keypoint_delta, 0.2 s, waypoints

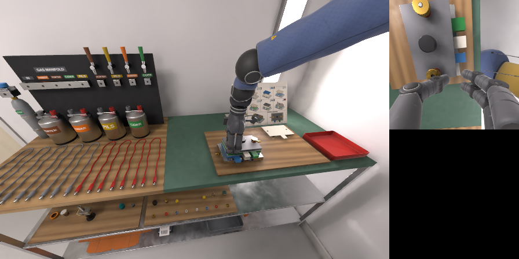R 164 419 446, -1 100 0, -3 0 -100, 24, tips 0 -21 175, 15 25 178, -15 25 178. Base. Camera 540, 0 59 81, 100 0 0

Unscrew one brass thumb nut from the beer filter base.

R530502528500500507499500489t500491503i500500500m500500500 B500501500
